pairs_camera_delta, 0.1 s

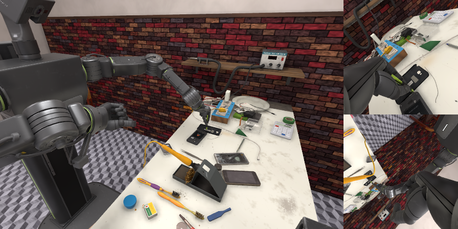R -102 18 471, 89 1 46, -46 -15 88, 16, tips 14 20 91, 14 59 92, 5 37 62, -8 34 56, -18 33 50. L 190 41 929, 15 90 42, -64 41 -65, 0, tips 16 -29 104, 14 -45 106, 5 -38 53, -8 -34 48, -17 -32 45. Camera 558, 0 -88 -48

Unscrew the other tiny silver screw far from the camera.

R: position x=+0 y=+0 z=+0 grip=-1 thumb thumb_x=+0 thumb_y=-1 thumb_z=+0 index index_x=+1 index_y=+0 index_z=+0 middle middle_x=+0 middle_y=-1 middle_z=+0 ring ring_x=+0 ring_y=+0 ring_z=+0 little little_x=+1 little_y=+0 little_z=+0 | L: position x=-1 y=+0 z=-1 rotation rx=+0.8 ry=-16.3 rz=-9.0 thumb thumb_x=+0 thumb_y=-20 thumb_z=-8 index index_x=+4 index_y=+21 index_z=-10 ring ring_x=+0 ring_y=+0 ring_z=+0 little little_x=+0 little_y=-1 little_z=+0
